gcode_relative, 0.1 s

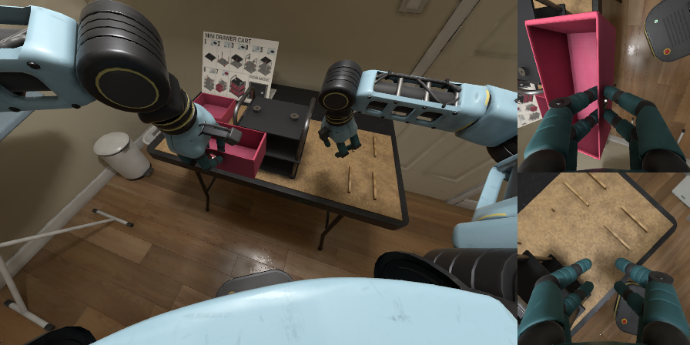R 436 -319 207, 11 -41 -91, -97 -26 0, 30, tips 18 -23 131, 19 23 131, -19 23 131, -19 -23 131. L 386 38 303, 29 -15 -94, -82 47 -33, 0, tips 19 6 130, 19 -7 130, -19 -7 130, -19 6 130. Base. Camera 124 -15 584, 57 -11 -82, -19 -98 0

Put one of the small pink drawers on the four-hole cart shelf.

T1 G91 G1 X0.0 Y0.0 Z0.0 A0.0 B0.0 C0.0 S29.9
T2 G91 G1 X-11.5 Y-6.8 Z-18.9
